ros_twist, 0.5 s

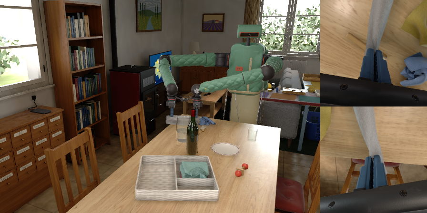R 838 -426 130, 0 0 -100, 94 34 0, 3. L 775 -251 129, 0 0 -100, -94 -33 0, 3. Base. Camera 2655 321 811, -87 -40 -30, -42 91 0

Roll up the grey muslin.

right_twist: {linear: {x: 0.004, y: -0.003, z: -0.003}, angular: {x: 0.00, y: 0.00, z: 0.00}}
right_gripper: {position: 0.002}
left_twist: {linear: {x: 0.003, y: -0.003, z: -0.003}, angular: {x: 0.00, y: 0.00, z: 0.02}}
left_gripper: {position: 0.001}
cmd_vel: {linear: {x: 0.000, y: 0.000}, angular: {z: 0.000}}
